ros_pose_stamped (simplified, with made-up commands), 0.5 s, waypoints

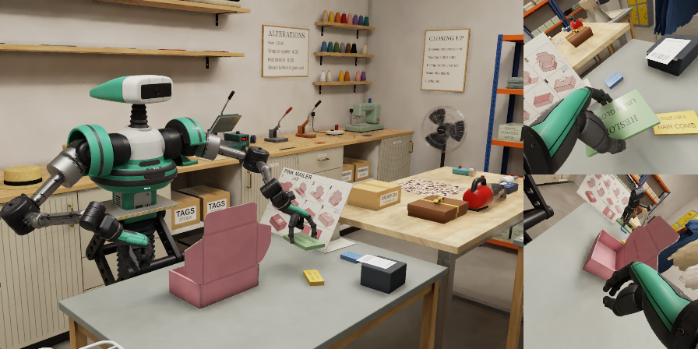R 413 -263 143, 3 14 -99, 19 97 14, 5, tips 14 36 124, 24 57 125, 6 56 125, -10 41 66, -21 39 59. L 525 357 110, 20 -5 -98, -27 -96 -1, 79, tips 15 -2 124, 23 -96 125, 6 -96 125, -10 -42 56, -22 -41 51. Base. Camera 1655 -1031 726, -68 70 -21, 72 70 1
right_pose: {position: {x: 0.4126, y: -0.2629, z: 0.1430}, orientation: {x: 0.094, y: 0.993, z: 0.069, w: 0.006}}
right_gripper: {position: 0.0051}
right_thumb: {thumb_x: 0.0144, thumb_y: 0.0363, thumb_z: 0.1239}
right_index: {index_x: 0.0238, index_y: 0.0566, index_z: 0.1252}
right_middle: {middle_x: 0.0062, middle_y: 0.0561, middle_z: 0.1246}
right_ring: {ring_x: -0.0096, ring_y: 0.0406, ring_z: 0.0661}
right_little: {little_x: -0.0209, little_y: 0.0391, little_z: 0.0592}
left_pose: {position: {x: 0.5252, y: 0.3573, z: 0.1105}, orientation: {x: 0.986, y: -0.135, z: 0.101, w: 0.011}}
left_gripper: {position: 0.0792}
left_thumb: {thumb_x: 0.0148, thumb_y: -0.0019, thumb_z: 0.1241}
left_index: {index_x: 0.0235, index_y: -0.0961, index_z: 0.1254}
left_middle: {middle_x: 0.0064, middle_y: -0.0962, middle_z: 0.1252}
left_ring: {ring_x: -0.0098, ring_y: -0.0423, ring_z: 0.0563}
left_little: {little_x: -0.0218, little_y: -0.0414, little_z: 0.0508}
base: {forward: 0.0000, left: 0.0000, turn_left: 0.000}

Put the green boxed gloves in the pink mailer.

right_pose: {position: {x: 0.4124, y: -0.2630, z: 0.1431}, orientation: {x: 0.094, y: 0.993, z: 0.069, w: 0.006}}
right_gripper: {position: 0.0049}
right_thumb: {thumb_x: 0.0146, thumb_y: 0.0362, thumb_z: 0.1239}
right_index: {index_x: 0.0236, index_y: 0.0559, index_z: 0.1250}
right_middle: {middle_x: 0.0067, middle_y: 0.0560, middle_z: 0.1252}
right_ring: {ring_x: -0.0097, ring_y: 0.0406, ring_z: 0.0654}
right_little: {little_x: -0.0207, little_y: 0.0391, little_z: 0.0593}
left_pose: {position: {x: 0.4458, y: 0.2358, z: 0.1183}, orientation: {x: 0.927, y: -0.361, z: 0.092, w: 0.038}}
left_gripper: {position: 0.0645}
left_thumb: {thumb_x: 0.0159, thumb_y: -0.0192, thumb_z: 0.1239}
left_index: {index_x: 0.0235, index_y: -0.0881, index_z: 0.1264}
left_middle: {middle_x: 0.0062, middle_y: -0.0881, middle_z: 0.1251}
left_ring: {ring_x: -0.0099, ring_y: -0.0425, ring_z: 0.0562}
left_little: {little_x: -0.0214, little_y: -0.0414, little_z: 0.0507}
base: {forward: -0.0001, left: 0.0000, turn_left: 0.000}
